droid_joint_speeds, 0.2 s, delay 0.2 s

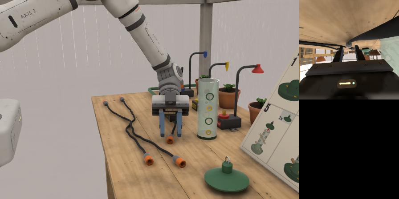R joints -6 57 89 -48 75 -31, 584 -103 27, -30 -76 -57, 93 -36 -1, 36. Torso joints 487. Camera 290 -805 344, 30 91 -28, 95 -32 -2

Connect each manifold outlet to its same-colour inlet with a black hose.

[0.00, 0.01, -0.01, 0.00, 0.00, 0.00, 0.67, 0.000]
